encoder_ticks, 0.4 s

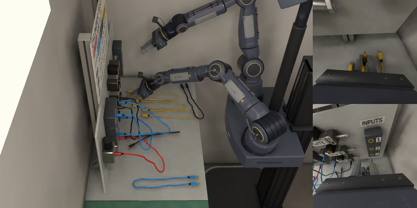R joints -2 10 -1 102 -35 19 23, 584 -254 334, 77 5 -63, 0 -100 -9, 23. L joints -59 96 -50 49 15 19 39, 646 -243 43, 72 -17 -67, -21 -98 3, 13. Torso joints 569. Base. Camera 554 1254 1466, -2 -71 -71, -100 2 0
2020,2164,2042,3210,1646,2268,2315,23,1377,3143,1478,2608,2219,2260,2488,13,569,0,0,2048

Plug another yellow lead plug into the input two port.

1979,2259,1902,3258,1537,2117,2414,23,1287,3037,1469,2890,2254,2159,2537,0,569,0,0,2048
